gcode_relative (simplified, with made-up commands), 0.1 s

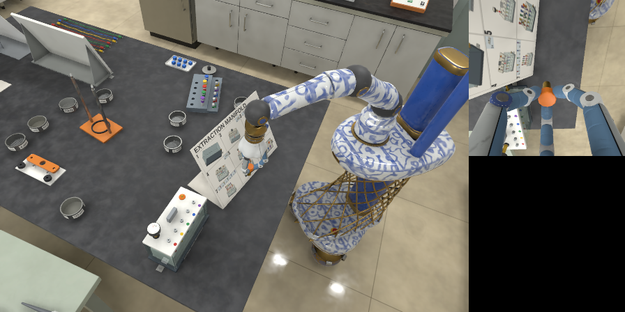R 647 90 1064, 1 0 -100, -24 97 -1, 21, tips 0 -18 146, 16 9 146, -16 9 146. Base. Camera 929 681 1924, -22 -59 -78, -95 31 4

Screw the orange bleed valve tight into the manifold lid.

G91 G1 X0.0 Y0.0 Z0.0 A0.0 B0.0 C0.0 S6.0
M100 (base) 18.7 1.3 -0.1
